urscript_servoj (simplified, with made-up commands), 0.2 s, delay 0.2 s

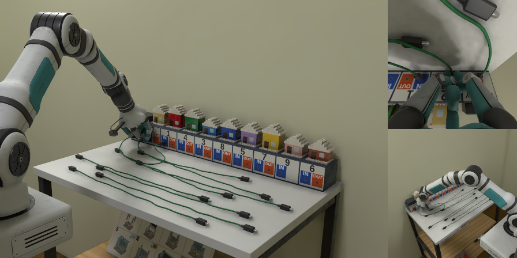R joints -26 45 77 -26 32 9, 767 287 32, 52 0 -85, 69 59 42, 16, tips 0 13 126, -13 9 109, 10 1 144, 15 -19 83, -4 -9 144. Torso joints 541. Base. Camera -357 -831 504, 76 60 -27, 62 -78 2
servoj([-0.4596, 0.7921, 1.3371, -0.4510, 0.5544, 0.1599])
rq_move(229)
set_thumb([0.000, 0.013, 0.126])
set_index([-0.013, 0.009, 0.109])
set_middle([0.010, 0.001, 0.144])
set_ring([0.015, -0.019, 0.083])
set_little([-0.004, -0.009, 0.144])
set_torso([0.541])
set_base([0.000, 0.000, 0.0000])

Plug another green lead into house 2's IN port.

servoj([-0.4567, 0.7962, 1.3323, -0.4605, 0.5458, 0.1655])
rq_move(211)
set_thumb([0.000, 0.028, 0.100])
set_index([-0.020, 0.007, 0.094])
set_middle([-0.014, -0.008, 0.129])
set_ring([0.013, -0.017, 0.093])
set_little([0.011, 0.011, 0.129])
set_base([0.000, 0.000, -0.0001])
